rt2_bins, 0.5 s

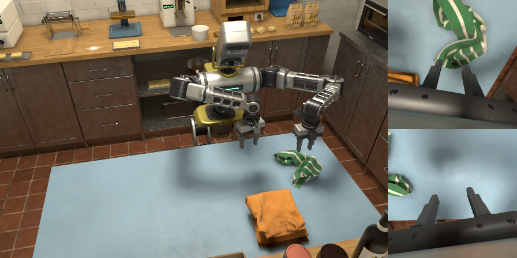R 389 7 987, 0 0 -100, 20 -98 0, 55. L 449 237 974, 0 0 -100, 0 100 0, 40. Base. Camera 1424 -397 1932, -78 12 -62, 18 98 -2

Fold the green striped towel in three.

0 125 127 123 128 128 200 137 167 116 113 127 127 128 184 128 128 128
